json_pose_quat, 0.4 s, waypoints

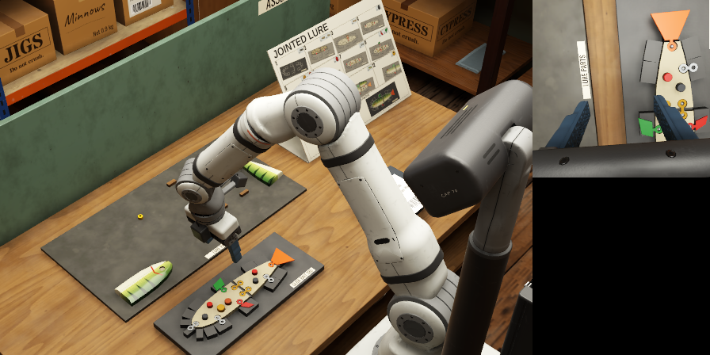R 527 43 85, -1 -23 -97, -100 0 1, 73. Base. Camera -351 843 1312, 52 -55 -66, -73 -69 0
{"arm": {"position": [0.527, 0.043, 0.085], "rotation": [0.087, 0.704, -0.701, 0.080], "gripper": 0.073}, "base": [0.000, 0.000, 0.000]}

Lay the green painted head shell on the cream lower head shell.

{"arm": {"position": [0.623, 0.179, 0.056], "rotation": [0.005, 0.706, -0.709, 0.001]}}
